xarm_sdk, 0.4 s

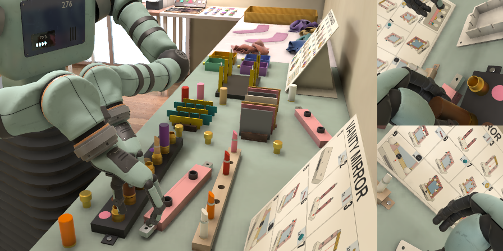R 572 -261 136, 0 0 -100, 99 17 0, 40, tips 13 13 105, 20 65 105, 5 65 106. L 441 -133 80, 0 0 -100, -98 20 0, 21, tips 12 -21 105, 20 -55 105, 5 -54 105. Base. Camera 889 -613 513, -48 76 -43, 84 54 1
right.set_servo_cartesian([572.5, -260.9, 136.4, 179.8, 0.1, 99.7])
right.set_gripper_position(418)
right.move_thumb(12.8, 12.8, 104.8)
right.move_index(19.7, 65.1, 105.3)
right.move_middle(5.2, 65.2, 105.7)
left.set_servo_cartesian([440.7, -133.2, 80.4, 179.8, -0.1, -101.4])
left.set_gripper_position(216)
left.move_thumb(12.0, -21.1, 104.7)
left.move_index(19.9, -54.9, 105.4)
left.move_middle(4.9, -53.6, 105.1)
base.move(0.0, 0.0, 0.0)

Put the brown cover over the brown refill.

right.set_servo_cartesian([572.4, -260.9, 136.4, 179.8, 0.0, 99.7])
right.set_gripper_position(419)
right.move_thumb(13.0, 12.9, 104.8)
right.move_index(19.7, 65.3, 105.3)
right.move_middle(5.1, 65.2, 105.6)
left.set_servo_cartesian([440.8, -133.0, 94.6, 179.8, -0.1, -101.4])
left.set_gripper_position(299)
left.move_thumb(12.0, -17.0, 104.7)
left.move_index(19.9, -60.1, 105.3)
left.move_middle(4.9, -59.1, 105.1)
base.move(0.0, 0.2, 0.0)
